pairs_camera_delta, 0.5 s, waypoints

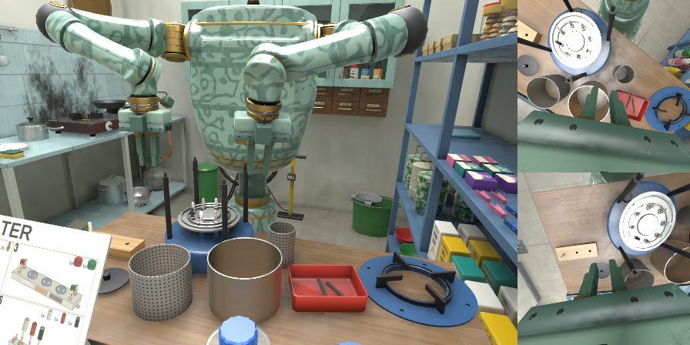R -265 -29 784, -1 95 30, 99 6 -16, 21. L -2 -9 701, -8 87 48, 99 3 11, 21. Base. Camera 463, 2 -95 -30

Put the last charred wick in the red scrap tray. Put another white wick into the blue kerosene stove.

R: position x=-96 y=+64 z=+26 rotation rx=+0.2 ry=+6.6 rz=+2.3 | L: position x=-101 y=-13 z=+43 rotation rx=-7.9 ry=+15.6 rz=+4.1 | base forward=+0 left=+0 turn_left=+0.0
